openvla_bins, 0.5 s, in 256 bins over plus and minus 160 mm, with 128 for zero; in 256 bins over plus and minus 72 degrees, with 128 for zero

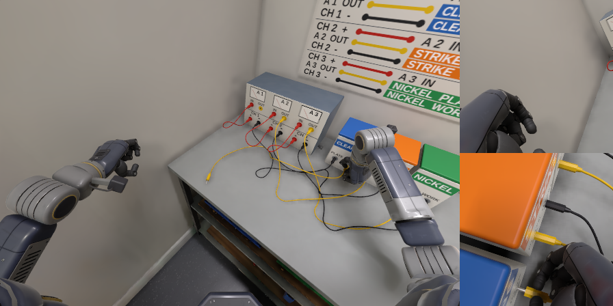R 438 60 700, -12 5 99, 59 81 3, 0, tips 16 36 106, 20 57 108, 6 44 64, -10 42 58, -22 42 52. L -270 23 537, 14 26 95, 0 96 -26, 10, tips 17 -29 106, 18 -65 108, 7 -44 74, -10 -40 66, -21 -39 60. Base. Head 0 46. Camera 582, 0 -70 -72

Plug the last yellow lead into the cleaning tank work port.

131 125 130 128 128 128 0 129 134 123 129 123 123 128 128 128 128 128 127 128 129 127 128 128 128 128 128 128 27 128 128 128 128 128 128 128 128 128 128 128 128 128 128 128 128 128 128 128 128
